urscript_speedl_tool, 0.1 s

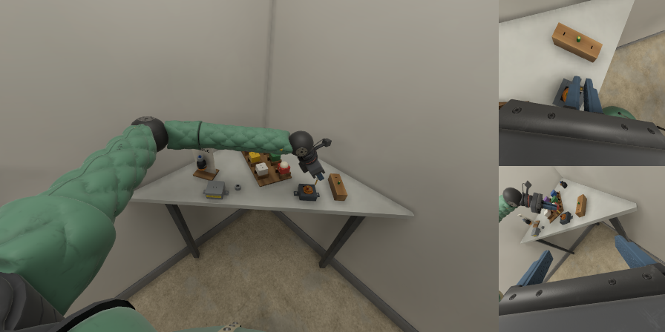R 608 419 162, -42 51 75, 88 44 19, 110. L 289 546 525, 56 83 5, 13 -2 -99, 9. Base. Camera 1526, 0 68 73, 100 0 0

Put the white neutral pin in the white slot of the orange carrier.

speedl(in_tool([0.000, 0.000, 0.000, 0.00, 0.00, 0.00]), a=5) # right
rq_move(0) # right
speedl(in_tool([-0.081, -0.004, 0.019, -0.25, 0.22, 0.57]), a=5) # left
rq_move(255) # left
set_base([0.000, 0.000, 0.00])
